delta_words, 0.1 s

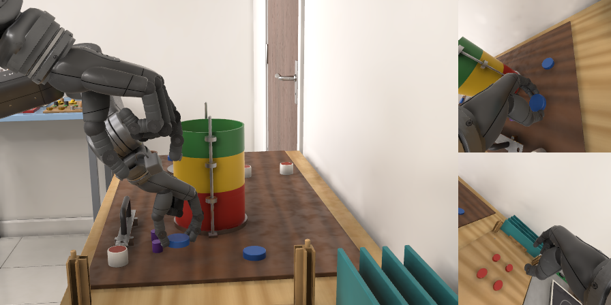R -91 155 615, 25 97 7, 93 -26 25, 28, tips 15 17 124, 15 77 126, 7 44 74, -10 40 66, -22 39 59. L -100 401 1006, 1 100 0, -82 0 -58, 36, tips 15 -20 124, 23 -71 126, 6 -72 125, -10 -41 58, -21 -41 52. Base. Camera 456, 0 24 97, 100 2 0

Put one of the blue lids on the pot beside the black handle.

R right 0 tipaway 0 open 1t500500500m500500500r500500500l500500500 L left 50 up 11 near 7 cw 1 tipleft 1 close 15t501483496i499509498m500508498r499499499l500499499 B500500500
